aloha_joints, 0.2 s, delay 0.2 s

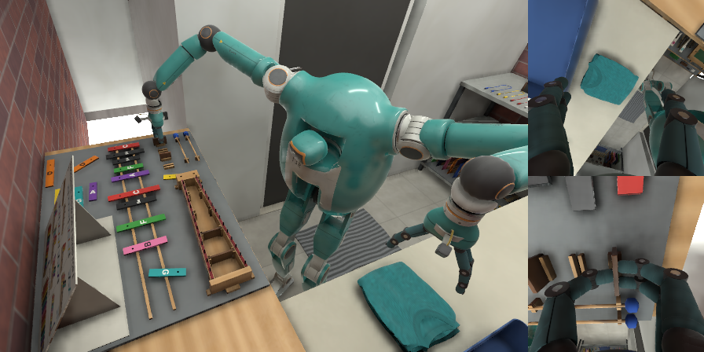R joints 62 109 -101 85 -61 49 -88, 253 -668 854, 1 0 -100, -43 -90 -1, 1, tips 0 -10 128, 12 8 130, -12 8 130. L joints -26 118 45 107 -62 91 -61, 339 403 1114, 0 0 -100, 0 -100 0, 126, tips 0 75 145, 12 -74 147, -12 -74 147. Torso joints 487. Base. Camera 872 348 1646, -62 -44 -65, -63 77 8
[-0.447, 2.062, 0.782, 1.875, -1.087, 1.581, -1.071, 1.00, 0.000, 0.075, 0.145, 0.012, -0.074, 0.147, -0.012, -0.074, 0.147, 1.087, 1.904, -1.765, 1.484, -1.057, 0.857, -1.538, 0.01, 0.000, -0.010, 0.128, 0.012, 0.008, 0.130, -0.012, 0.008, 0.130, 0.487, 0.000, 0.000, 0.000]

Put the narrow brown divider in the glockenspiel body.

[-0.447, 2.061, 0.782, 1.876, -1.087, 1.581, -1.071, 1.00, 0.000, 0.075, 0.145, 0.012, -0.074, 0.147, -0.012, -0.074, 0.147, 1.125, 1.971, -1.700, 1.509, -1.080, 0.977, -1.527, 0.00, 0.000, 0.000, 0.122, 0.012, 0.001, 0.126, -0.012, 0.001, 0.125, 0.487, 0.000, 0.000, 0.000]
